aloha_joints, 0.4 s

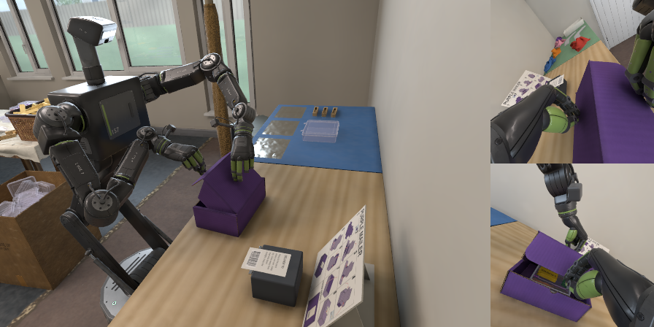R joints 47 21 -76 133 -12 -105 80, 421 -8 158, 47 12 -88, 88 -7 46, 0, tips 16 42 123, 23 50 125, 6 48 124, -10 41 60, -21 41 54. L joints 107 18 -129 75 -21 29 124, 562 -4 151, 1 -14 -99, -33 93 -14, 0, tips 15 -43 124, 24 -52 125, 7 -51 125, -10 -41 61, -21 -41 55. Torso joints 418. Base. Camera 971 -784 658, -39 80 -46, 91 40 -8
[1.862, 0.316, -2.247, 1.313, -0.369, 0.506, 2.167, 0.00, 0.015, -0.043, 0.124, 0.024, -0.052, 0.125, 0.007, -0.051, 0.125, -0.010, -0.041, 0.061, -0.021, -0.041, 0.055, 0.824, 0.358, -1.322, 2.315, -0.213, -1.833, 1.398, 0.00, 0.016, 0.042, 0.123, 0.023, 0.050, 0.125, 0.006, 0.048, 0.124, -0.010, 0.041, 0.060, -0.021, 0.041, 0.054, 0.418, 0.000, 0.000, 0.000]

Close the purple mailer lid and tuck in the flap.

[1.858, 0.320, -2.260, 1.346, -0.374, 0.478, 2.172, 0.00, 0.015, -0.047, 0.123, 0.023, -0.050, 0.124, 0.006, -0.050, 0.124, -0.010, -0.041, 0.061, -0.021, -0.040, 0.055, 0.753, 0.389, -1.541, 2.158, -0.656, -1.700, 1.573, 0.00, 0.016, 0.044, 0.122, 0.023, 0.050, 0.125, 0.006, 0.048, 0.125, -0.010, 0.042, 0.060, -0.021, 0.041, 0.055, 0.419, 0.000, 0.000, 0.000]
